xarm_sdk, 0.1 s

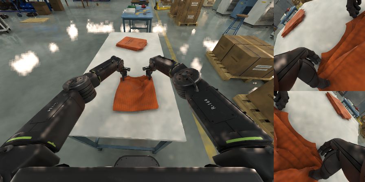R 721 -98 842, -14 -2 -99, 98 17 -14, 52, tips 12 7 104, 18 72 105, 3 72 105, -10 72 102, -23 74 91. L 713 106 841, -14 2 -99, -98 16 14, 53, tips 13 -6 105, 18 -72 105, 3 -72 105, -11 -72 102, -23 -75 92. Base. Head 0 50. Camera 133 0 1359, 64 0 -77, 0 -100 0
right.set_servo_cartesian([720.6, -97.6, 842.3, -172.0, -0.1, 99.9])
right.set_gripper_position(554)
right.move_thumb(12.3, 6.9, 104.4)
right.move_index(17.5, 71.9, 105.3)
right.move_middle(3.0, 72.0, 105.2)
right.move_ring(-10.4, 72.3, 102.3)
right.move_little(-22.8, 73.7, 91.4)
left.set_servo_cartesian([712.9, 105.6, 841.2, 171.8, -0.1, -99.1])
left.set_gripper_position(561)
left.move_thumb(12.5, -6.2, 104.8)
left.move_index(17.6, -71.9, 105.2)
left.move_middle(3.5, -72.1, 105.0)
left.move_ring(-10.8, -72.3, 102.3)
left.move_little(-23.3, -74.9, 91.8)
base.move(0.0, 0.0, 0.0)
head.move(0.1, 49.9)

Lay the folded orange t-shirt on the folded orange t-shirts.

right.set_servo_cartesian([723.7, -97.8, 837.9, -172.1, -0.1, 99.9])
right.set_gripper_position(572)
right.move_thumb(12.4, 6.0, 104.3)
right.move_index(17.5, 72.7, 105.3)
right.move_middle(3.0, 72.8, 105.2)
right.move_ring(-10.3, 73.1, 102.3)
right.move_little(-22.8, 74.4, 91.2)
left.set_servo_cartesian([716.4, 107.6, 837.2, 172.3, 0.0, -99.0])
left.set_gripper_position(603)
left.move_thumb(12.5, -3.5, 104.9)
left.move_index(17.5, -72.7, 105.1)
left.move_middle(3.5, -73.0, 105.0)
left.move_ring(-10.8, -73.1, 102.3)
left.move_little(-23.1, -75.0, 92.0)
base.move(0.1, -0.1, 0.0)
